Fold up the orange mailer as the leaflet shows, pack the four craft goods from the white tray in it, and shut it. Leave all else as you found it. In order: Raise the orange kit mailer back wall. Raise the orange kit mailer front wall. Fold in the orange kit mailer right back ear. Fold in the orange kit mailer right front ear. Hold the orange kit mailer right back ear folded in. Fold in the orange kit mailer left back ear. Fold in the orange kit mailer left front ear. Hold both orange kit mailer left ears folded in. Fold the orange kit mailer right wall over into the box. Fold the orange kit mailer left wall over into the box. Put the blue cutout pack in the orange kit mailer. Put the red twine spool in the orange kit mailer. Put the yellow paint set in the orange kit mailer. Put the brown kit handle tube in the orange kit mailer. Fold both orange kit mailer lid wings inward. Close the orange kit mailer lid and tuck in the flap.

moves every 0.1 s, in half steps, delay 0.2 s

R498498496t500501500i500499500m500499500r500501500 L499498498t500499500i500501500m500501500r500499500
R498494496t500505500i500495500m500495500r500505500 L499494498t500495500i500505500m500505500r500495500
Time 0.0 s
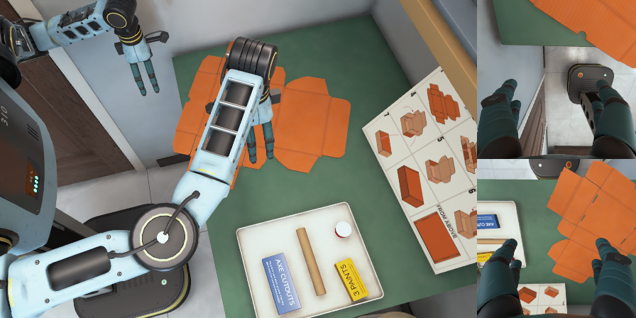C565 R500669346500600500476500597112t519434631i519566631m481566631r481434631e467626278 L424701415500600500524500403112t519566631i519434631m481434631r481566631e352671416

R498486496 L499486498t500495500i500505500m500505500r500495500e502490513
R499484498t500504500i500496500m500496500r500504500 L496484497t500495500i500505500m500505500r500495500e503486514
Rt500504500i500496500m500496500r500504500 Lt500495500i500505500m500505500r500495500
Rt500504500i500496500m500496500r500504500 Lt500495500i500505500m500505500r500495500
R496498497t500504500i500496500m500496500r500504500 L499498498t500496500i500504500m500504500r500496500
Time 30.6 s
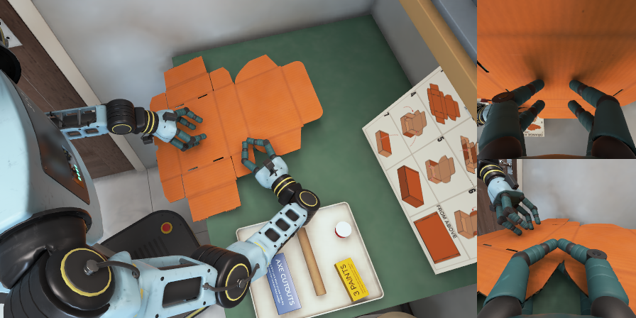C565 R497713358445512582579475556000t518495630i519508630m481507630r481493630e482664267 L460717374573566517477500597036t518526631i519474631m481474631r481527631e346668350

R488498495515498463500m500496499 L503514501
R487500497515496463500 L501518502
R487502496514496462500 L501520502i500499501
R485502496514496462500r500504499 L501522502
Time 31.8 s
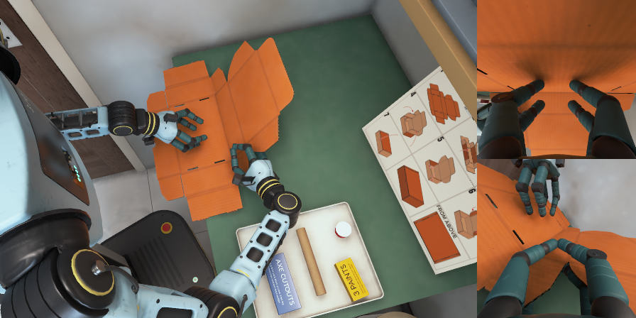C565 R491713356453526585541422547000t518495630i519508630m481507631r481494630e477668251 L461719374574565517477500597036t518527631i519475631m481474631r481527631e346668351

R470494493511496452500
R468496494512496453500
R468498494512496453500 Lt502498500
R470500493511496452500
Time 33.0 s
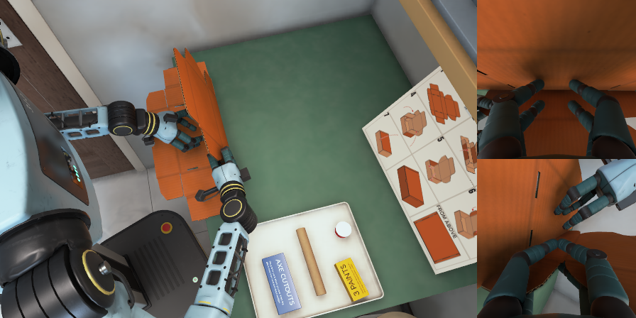C565 R477713352481540589462413531000t518495630i519508630m481506630r481493631e468668233 L460719374574565517477500597035t519526631i519474631m481474631r481527631e346668351

R470516495505502453500
R472516494503502453500
R478512496503502467500
R487508497
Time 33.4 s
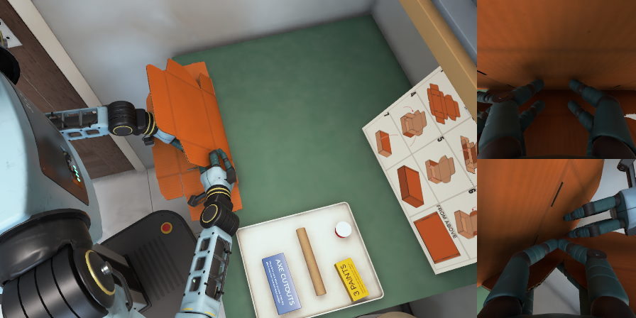C565 R474715352492541591442424529000t518495630i519508630m481506630r481493631e465668231 L460719374574565517477500597035t519526631i519474631m481474631r481527631e346668351

hold
hold
hold
hold
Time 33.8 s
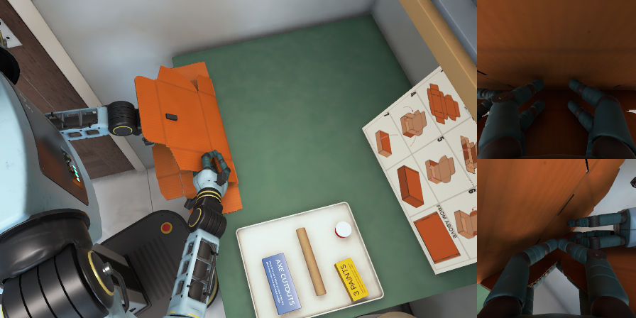C565 R472716351498541591431433529000t518495630i519508630m481506630r481493631e460669230 L460719374574565517477500597035t519526631i519474631m481474631r481527631e346668351

hold
Lt501500500
hold
Lt500501500
Li500496501
hold
R498504501499500503500
R505498502496500515500
R513494504495498530500
R519490506494498541500
R523488506494496546500
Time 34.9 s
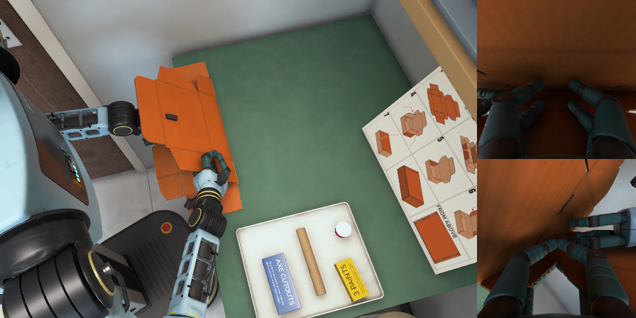C565 R472716351498541591433432529000t518495630i519508630m481506630r481493631e460669230 L460719374574565517477500597035t518526631i519474631m481474631r481527631e346668350

R523486506494498546500 Li500495502
R523486506494498546500 Lt501500501
R524488508494498546500
R524490508494498546500
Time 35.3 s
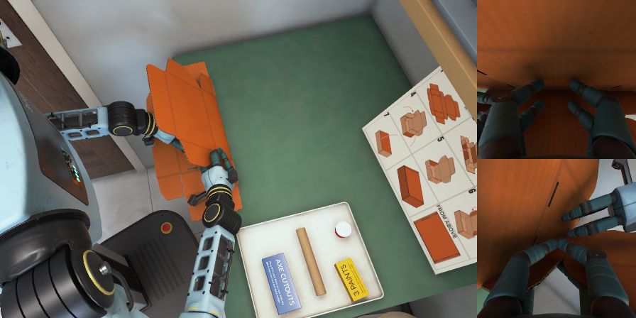C565 R475714352486542590451419530000t518495630i519508630m481507631r481494631e469667232 L460719374574565517477500597035t518526631i519474631m481474631r481527631e346668350

R524492508492500547500r500503498 Li500495501
R526492507492500547500
R526494507491500545500m500497498
R527496509491500545500r500503499
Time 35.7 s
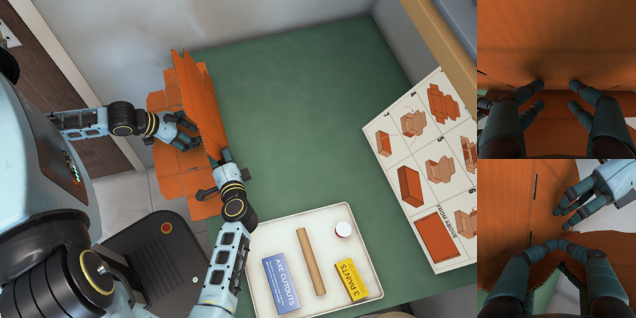C565 R479713353475540588474409533000t518495630i519508630m481507631r481494630e472667235 L460719374574565517477500597035t519526631i519474631m481474631r481527631e346668350

R527500509489500546500
R529502508489502546500 Lt501501500
R530502510489502546500
R529502508488502544500
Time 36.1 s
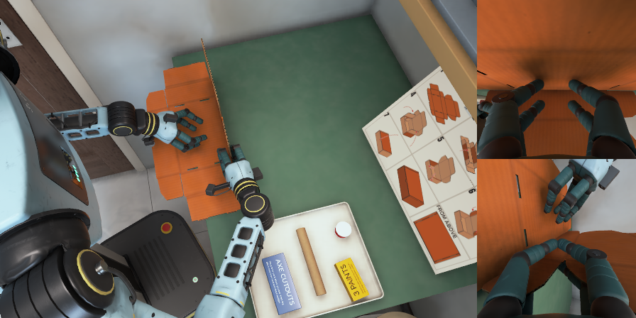C565 R483712354463535586501408539000t518495630i519508630m481507630r481494630e475667242 L460719374574565518477500597035t519525631i519474631m481474631r481527631e346668350

R529502508488502544500 Lt501501500
R530502503489504541500
R538494477493502530500 Lt500502500
R544484444
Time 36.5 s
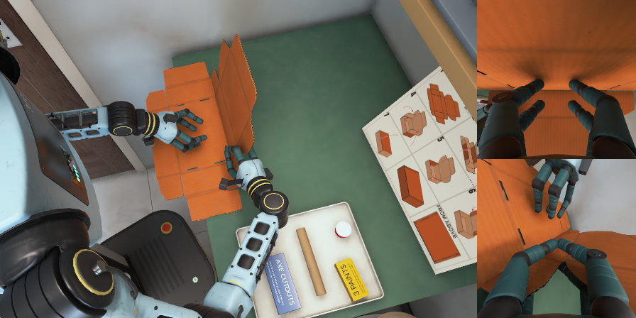C565 R488712355456530585526414544000t518495630i519508630m481507630r481494630e477667248 L460719374574565517477500597035t519526631i519474631m481474631r481527631e346668350

R550476421 Li500495501
R551470410e516472434
R553470409500500500500
R550472412
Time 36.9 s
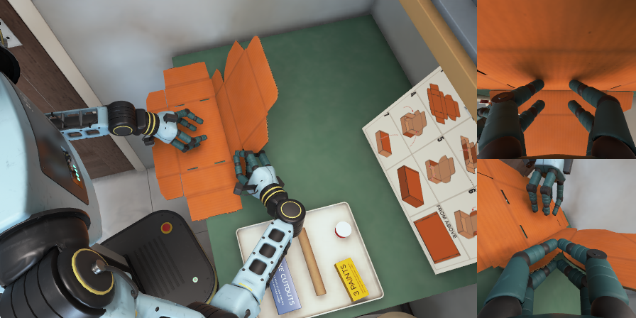C565 R495709346454527584534418546000t518495630i519508630m481507630r481494630e479664241 L460719374574565517477500597035t518526631i519474631m481474631r481527631e346668350

R534480438 Lt501501501
Li500494502
hold
hold
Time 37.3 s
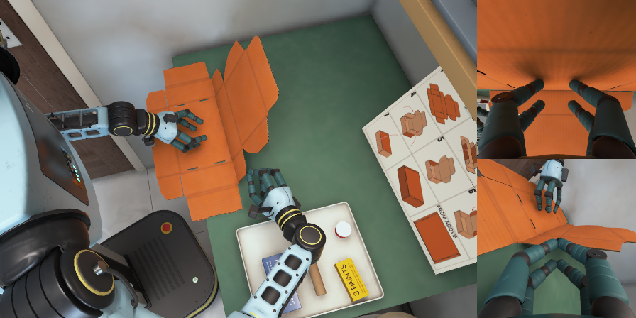C565 R503705333454527584535418546000t518495630i519508630m481507630r481494630e481661234 L460719374574565518477500597035t518526631i519474631m481474631r481527631e346668350

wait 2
Ri500496499
R501502502
R502502504 Lt501502500
hold
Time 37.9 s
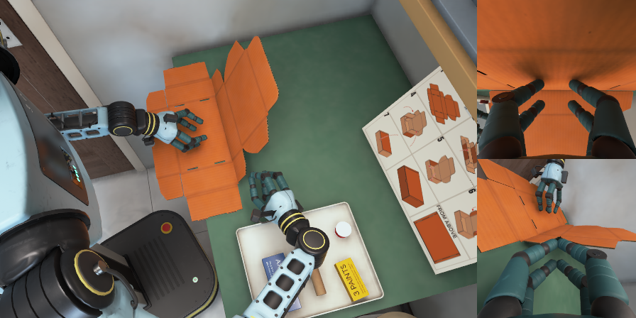C565 R503705332454527584534418545000t518495630i519508630m481507630r481494630e481661234 L460719374574565518477500597035t519526631i519474631m481474631r481527631e346668350

hold
Li500493502
hold
hold
R496500500502494486500t500498500i500499499m500499499r500500499 L498496501498500505500
